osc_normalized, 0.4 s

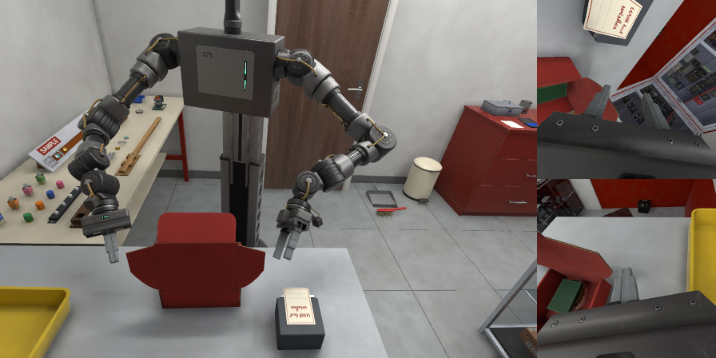R 734 -87 197, 62 52 -59, 64 -76 0, 0. L 615 337 219, 82 -12 -56, 54 47 70, 55. Base. Camera 1167 384 809, -83 -15 -54, -23 97 7

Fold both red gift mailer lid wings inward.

[0.000, 0.000, 0.000, 0.000, 0.000, 0.000, 1.00, 0.049, 0.013, -0.056, -0.019, 0.036, 0.026, 0.00, 0.000, 0.000, 0.000]
